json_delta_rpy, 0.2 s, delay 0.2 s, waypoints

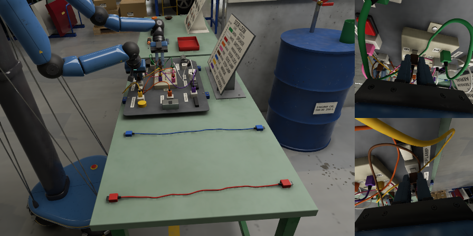R 468 30 89, 8 57 -82, -99 14 0, 18. L 596 161 90, -8 -60 -80, 99 -13 0, 18. Base. Camera 471 -1176 634, 13 82 -56, 98 -18 -4

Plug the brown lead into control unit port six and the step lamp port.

{"right": {"position": {"x": 0.0, "y": 0.3, "z": -6.6}, "grip": 0.00}, "left": {"position": {"x": 0.2, "y": -0.1, "z": -6.3}, "rotation": {"roll": 0.5, "pitch": -0.4, "yaw": -0.5}, "grip": 0.00}, "base": {"forward": 0.0, "left": 0.1, "turn_left": 0.0}}
